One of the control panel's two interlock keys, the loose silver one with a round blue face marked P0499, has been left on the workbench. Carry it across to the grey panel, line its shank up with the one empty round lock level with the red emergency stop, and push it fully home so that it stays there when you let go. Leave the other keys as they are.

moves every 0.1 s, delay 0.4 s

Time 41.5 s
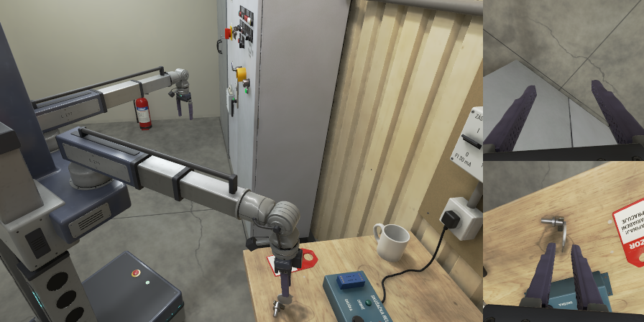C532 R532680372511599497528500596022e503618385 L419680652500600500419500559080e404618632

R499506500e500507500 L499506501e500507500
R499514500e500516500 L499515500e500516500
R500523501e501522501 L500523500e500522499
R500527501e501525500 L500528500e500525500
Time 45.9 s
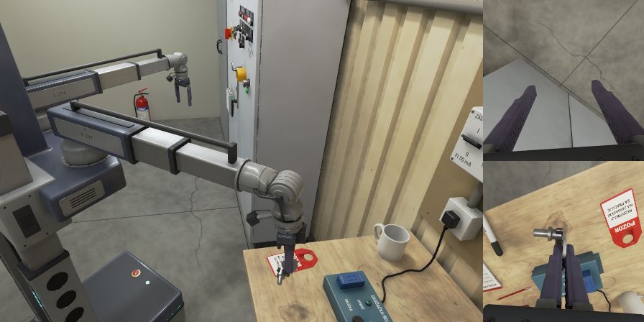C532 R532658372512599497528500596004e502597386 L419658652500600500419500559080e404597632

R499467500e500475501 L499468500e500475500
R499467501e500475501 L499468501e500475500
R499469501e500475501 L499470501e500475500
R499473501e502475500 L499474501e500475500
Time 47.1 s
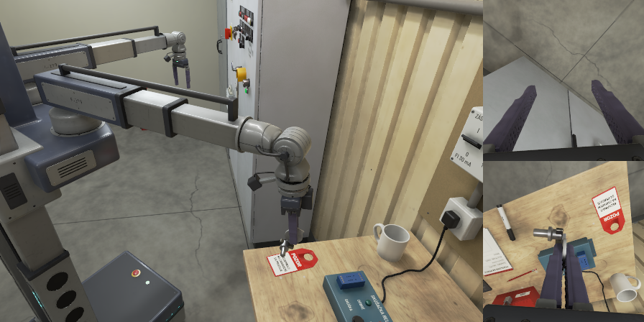C532 R532634372511599497528500596004e503571385 L419634652500600500419500559080e404571632

R489496549501488495500
R487496559501486495500
R485496565502486495500
R484496569502485495500
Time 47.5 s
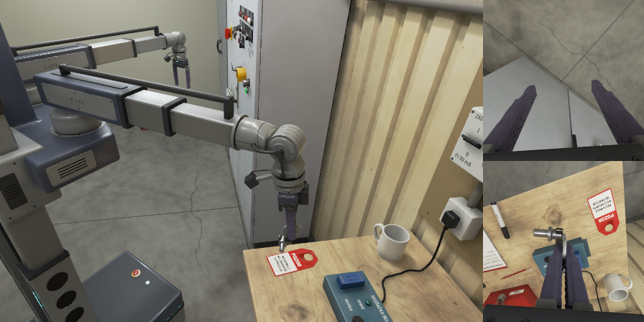C532 R531634377515599498523498597004e500571388 L419634651500600500419500559080e404571632

R484496569502485495500
R484496568502485496500
R484496568502484496500
R484496569502484496500
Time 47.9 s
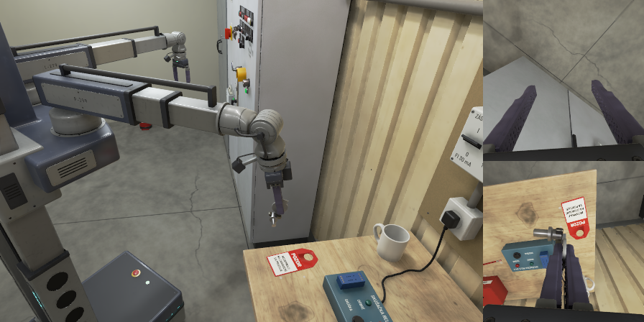C532 R526633400521598503504496600004e491571405 L419634652500600500419500559080e404571631

R484496569502484496500
R484496569502484496500
R484496569502483497500
R484496569502483497500
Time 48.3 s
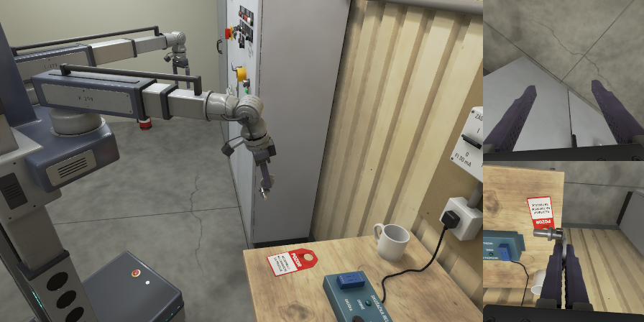C532 R520632426525596510483494598004e481571424 L419634652500600500419500559080e404571631

R484496568502483497500
R484496569502482496500
R484496569502482497500
R484496568503482497500
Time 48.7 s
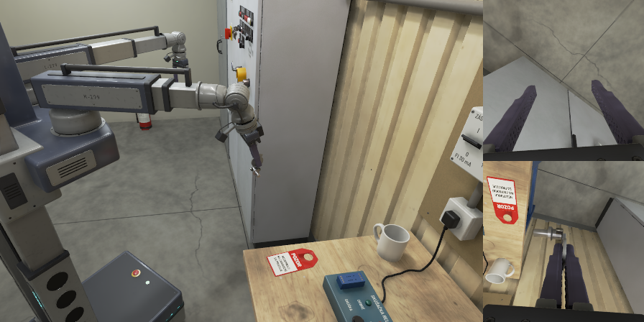C532 R514631453527595518462494592004e473571442 L419634652500600500419500559080e404571631

R484496568503482497500
R484496569503482497500
R484496569503483497500
R484496569503483498500
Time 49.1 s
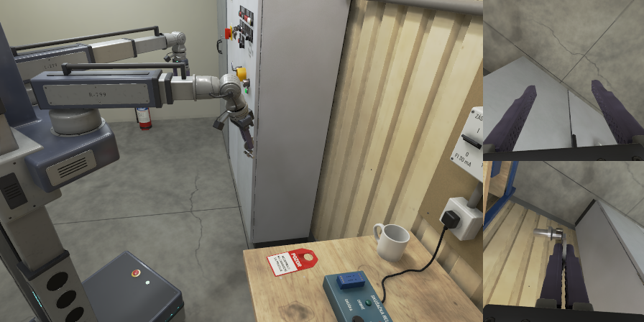C532 R508630480526593526441494581004e467571459 L419634652500600500419500559080e404571631

R483496569503483498500
R484496568503483498500
R484495568503483498500
R484495568503484498500
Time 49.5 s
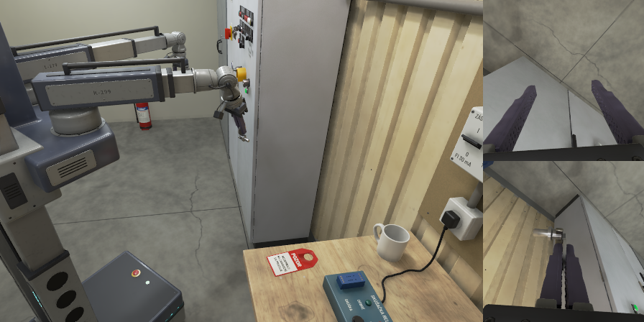C532 R501629506522591534424494565004e464571475 L419634652500600500419500559080e404571631

R484495569503485498500
R485495569503485498500
R485495568503485498500
R486495567503486498500
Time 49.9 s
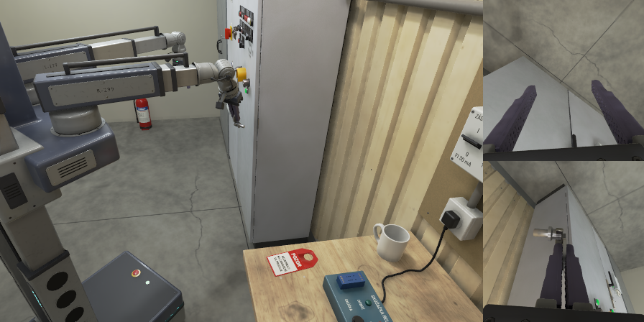C532 R495628533516590541411495546004e463571493 L419634652500600500419500559080e404571631

R486495567503487499500
R486495568503487499500
R486495569503488499500
R487495568503488498500
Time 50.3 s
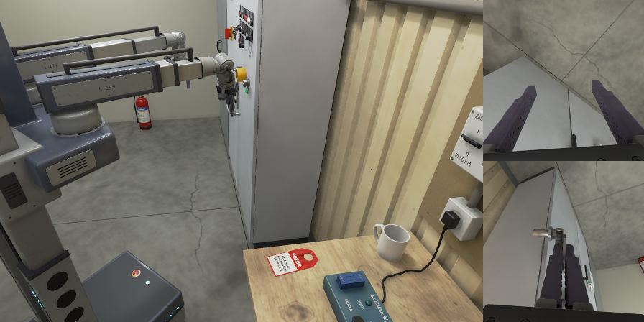C532 R489626559509588547404496527004e463571512 L419634652500600500419500559080e404571631

R487495568503489498500
R488495568503489499500
R488495568503490499500
R490496568503491499500
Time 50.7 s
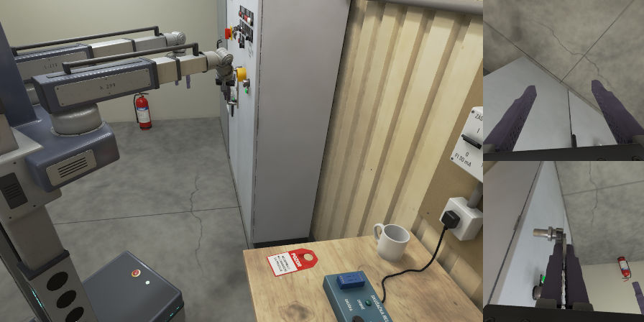C532 R484625586503586551401497510004e464571533 L419634652500600500419500559080e404571631

R492496567503492499500
R495496563502492499500
R497496557502493499500
R500496548502495500500
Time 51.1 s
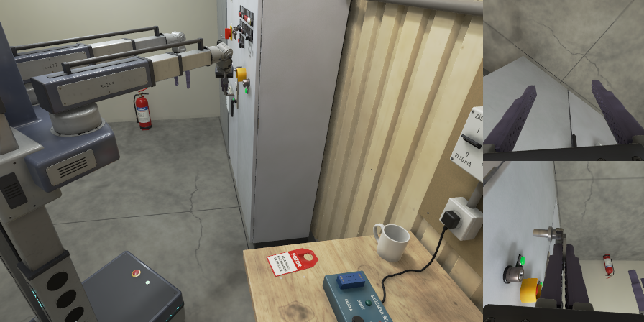C532 R479624613497584554400499496004e465571556 L419634652500600500419500559080e404571631

R504497539
R508498526501499500500
R509498516
R507498507
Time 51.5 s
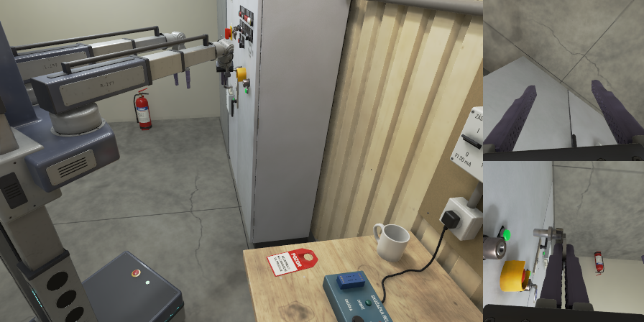C532 R477623637492583555401500486004e467571579 L419634652500600500419500559080e404571631

hold
hold
hold
hold
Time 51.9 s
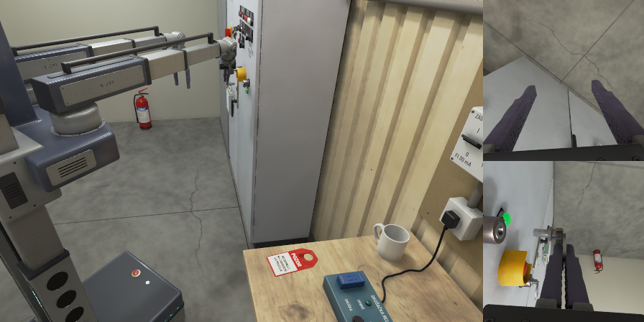C532 R480623647491582556401500484004e471571590 L419634652500600500419500559080e404571631

hold
R500498497
hold
R500498497
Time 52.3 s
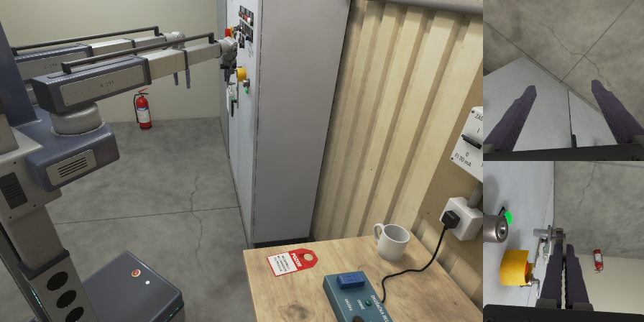C532 R480623647491582556401500484004e472571591 L419634652500600500419500559080e404571632

hold
hold
R499499499
R504498500
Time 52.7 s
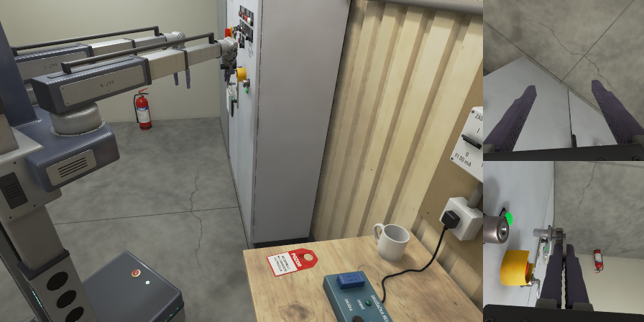C532 R480623647491582556401500484004e472571591 L419634652500600500419500559080e404571632

R513497501501500500500
R521497502
R520497502
R514498501
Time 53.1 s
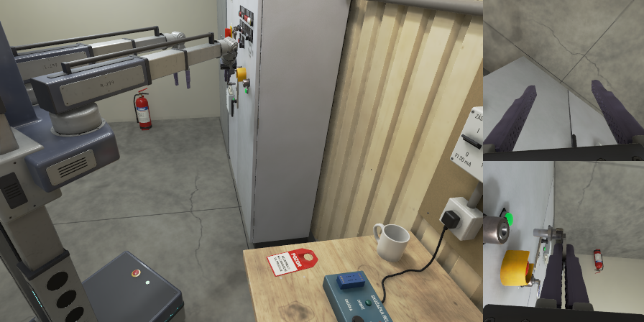C532 R480623647491582556401500484004e472571590 L419634652500600500419500559080e404571631

hold
hold
hold
hold
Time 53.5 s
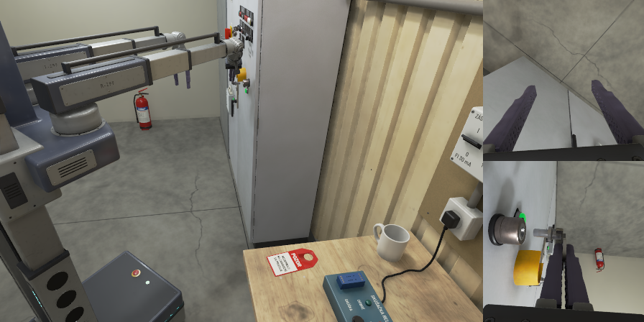C532 R488623648491582557401500484004e478571591 L419634652500600500419500559080e404571632

R503497499501500500500
R506496498
R507497498501500500500
R505498499
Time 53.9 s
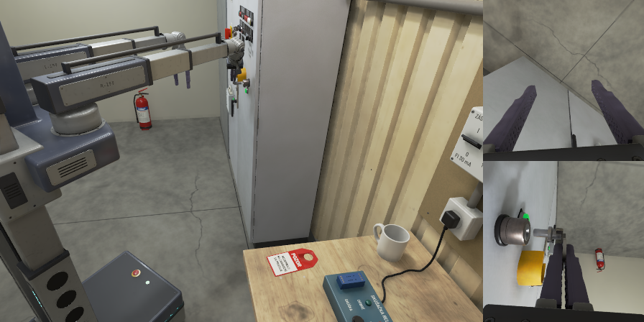C532 R488623648491582557401500484004e479571592 L419634652500600500419500559080e404571632

R502499501
R502499502
R503499501
hold
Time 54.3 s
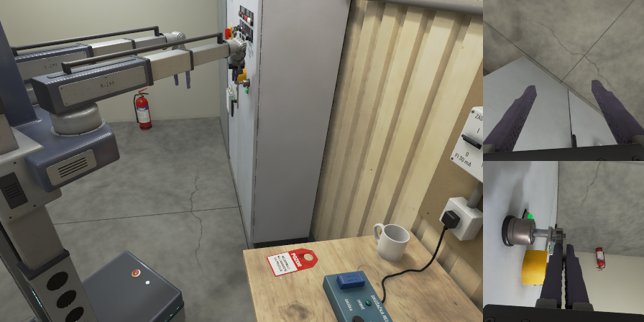C532 R491622648491581558401500484004e481571591 L419634652500600500419500559080e404571632

R501498498
hold
hold
hold
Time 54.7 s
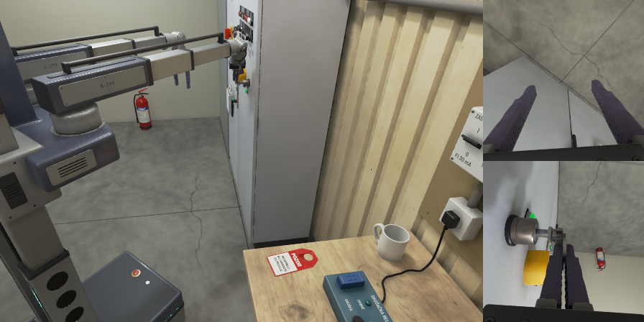C532 R492623648491581558401500484004e482571592 L419634652500600500419500559080e404571631

R502498499
R506498500500501499500
R509498500
R510498501
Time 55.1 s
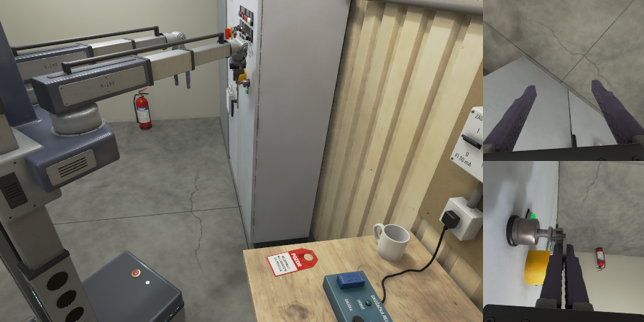C532 R492622648491581558401500484004e483571592 L419634652500600500419500559080e404571632

R510498500
R511498500
R512499501
R511499501
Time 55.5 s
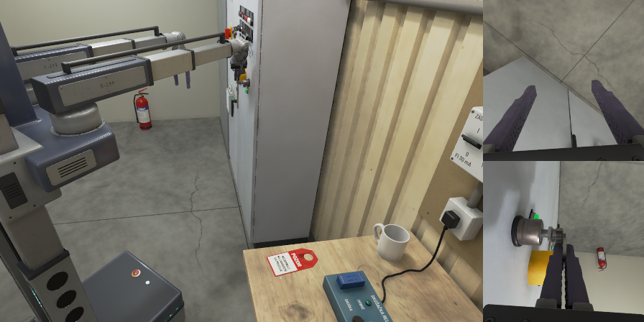C532 R494622648491581558401500485004e484571592 L419634652500600500419500559080e404571632

R508499500
R507499500
R504499500
R501499499
